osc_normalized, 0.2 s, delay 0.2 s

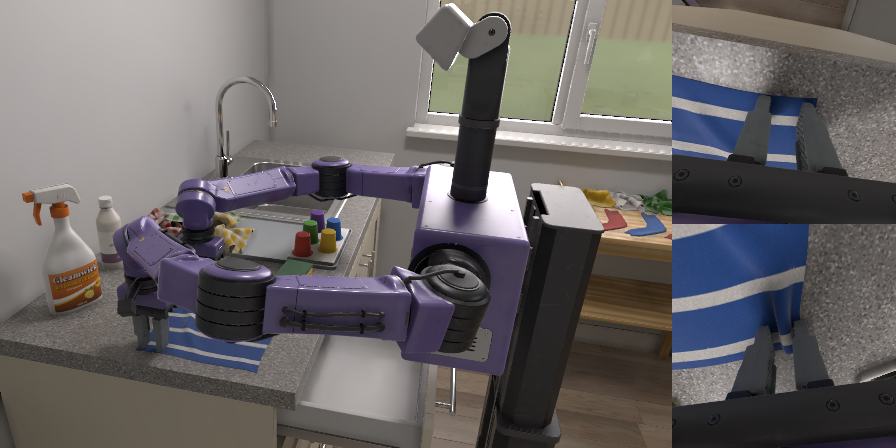R 587 -54 924, 0 0 -100, 100 -2 0, 21. L 592 152 924, 0 0 -100, 100 -2 0, 27. Base. Camera 102 903 1555, 18 -90 -41, -98 -21 4

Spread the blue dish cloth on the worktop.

[0.001, 0.000, 0.000, 0.008, 0.011, 0.000, 0.66, 0.000, -0.007, -0.006, 0.006, 0.009, 0.000, 0.67, 0.000, 0.000, 0.000]
